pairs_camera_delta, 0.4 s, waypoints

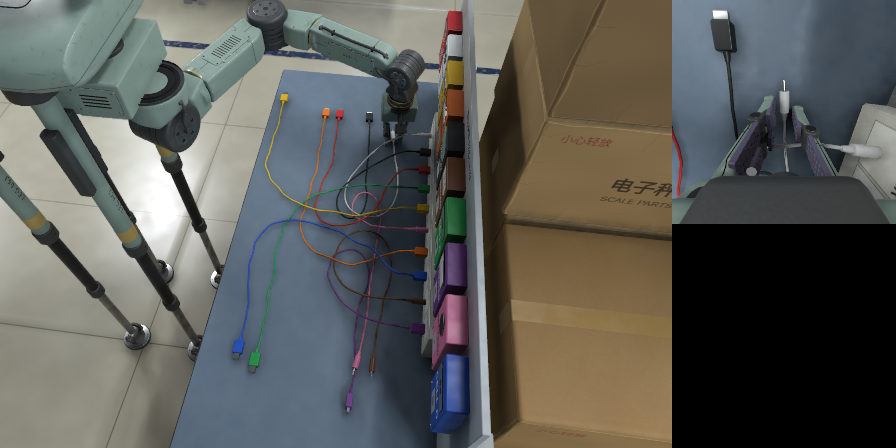R 155 -236 1319, 0 44 90, 100 2 -1, 21. Base. Camera 975, 0 -57 -82

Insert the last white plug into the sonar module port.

position x=+0 y=+1 z=+1 grip=-21 | base forward=+0 left=+0 turn_left=+0.0
